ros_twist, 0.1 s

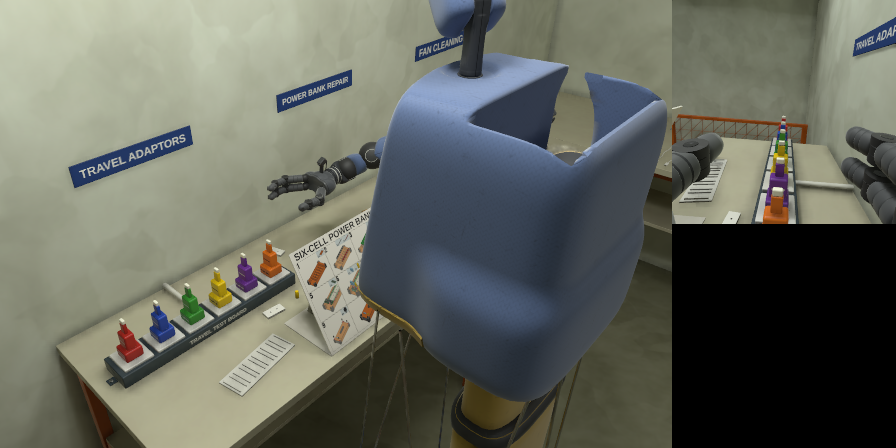R 687 -106 273, -3 100 1, 100 3 1, 110, tips 0 -67 176, 15 65 178, -15 65 178. Base. Camera -470 864 1134, 59 -60 -54, -72 -70 -1

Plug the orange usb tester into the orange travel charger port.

finished: true
